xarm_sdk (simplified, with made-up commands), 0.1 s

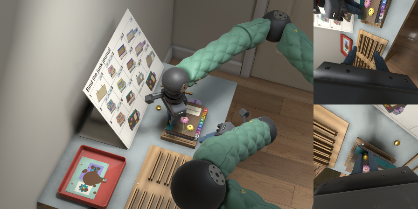R 724 -57 61, 0 0 -100, 79 -61 0, 17. L 550 25 132, 70 12 -71, -70 -12 -71, 50. Base. Camera 276 971 1524, 28 -56 -78, -88 -48 3
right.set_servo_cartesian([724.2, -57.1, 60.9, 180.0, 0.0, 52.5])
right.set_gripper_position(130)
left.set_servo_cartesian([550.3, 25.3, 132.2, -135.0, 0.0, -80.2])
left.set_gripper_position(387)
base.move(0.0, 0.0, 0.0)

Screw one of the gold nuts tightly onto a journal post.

right.set_servo_cartesian([723.8, -57.7, 60.3, 180.1, 0.0, 41.5])
right.set_gripper_position(1)
left.set_servo_cartesian([550.5, 25.2, 132.1, -135.0, 0.0, -80.2])
